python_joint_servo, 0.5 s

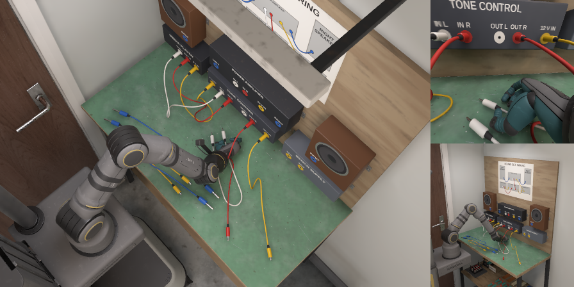R joints -6 43 -26 112 -52 -44 99, 570 -39 4, 31 61 -73, 89 -46 0, 10, tips 15 24 90, 14 55 91, 5 36 62. Torso joints 539. Base. Camera 86 -510 1593, 26 28 -92, 73 -68 0
arm.servo_j([-0.103, 0.757, -0.459, 1.953, -0.913, -0.768, 1.722])
arm.gripper.move(0.010)
arm.move_thumb(0.015, 0.024, 0.090)
arm.move_index(0.014, 0.055, 0.091)
arm.move_middle(0.005, 0.036, 0.062)
torso.move(0.539)
base.move(0.000, 0.000, 0.000)

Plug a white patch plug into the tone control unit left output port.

arm.servo_j([-0.103, 0.782, -0.451, 1.943, -0.887, -0.773, 1.705])
arm.gripper.move(0.004)
arm.move_thumb(0.014, 0.029, 0.090)
arm.move_index(0.015, 0.051, 0.092)
arm.move_middle(0.005, 0.037, 0.061)
